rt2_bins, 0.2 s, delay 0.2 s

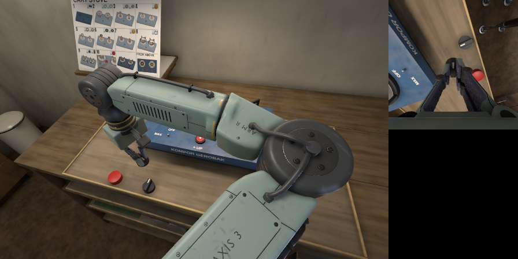R 514 278 103, 0 0 -100, -100 5 0, 11. Base. Camera 390 -68 554, 49 46 -74, 62 -78 -8

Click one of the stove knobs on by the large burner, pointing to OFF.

0 134 128 130 128 128 157 254 128 128 128
